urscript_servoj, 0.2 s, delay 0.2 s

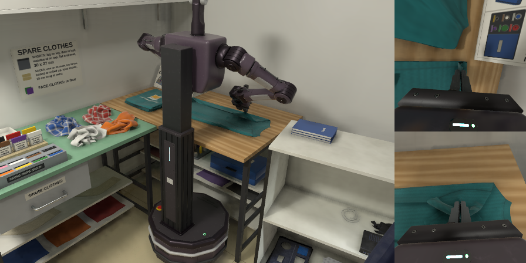R joints 42 50 -94 123 14 -70 77, 433 -97 884, 68 4 -73, 6 -100 0, 4. L joints 80 75 -124 108 -21 -41 23, 469 400 840, 52 24 -82, 83 6 55, 3. Torso joints 791. Base. Camera -1281 -1077 1661, 70 56 -43, 63 -77 2
servoj([0.7244, 0.8730, -1.6385, 2.1393, 0.2394, -1.2196, 1.3429]) # right
rq_move(246) # right
servoj([1.3972, 1.3041, -2.1624, 1.8887, -0.3725, -0.7146, 0.3985]) # left
rq_move(249) # left
set_torso([0.791])
set_base([0.000, 0.000, 0.0000])

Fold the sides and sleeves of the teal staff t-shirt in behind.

servoj([1.0103, 0.6916, -2.2693, 2.0577, 0.8953, -1.2214, 1.1996]) # right
rq_move(241) # right
servoj([1.2654, 1.3346, -2.1458, 1.9114, -0.1172, -0.7769, 0.2476]) # left
rq_move(255) # left
set_base([0.000, 0.000, -0.0001])
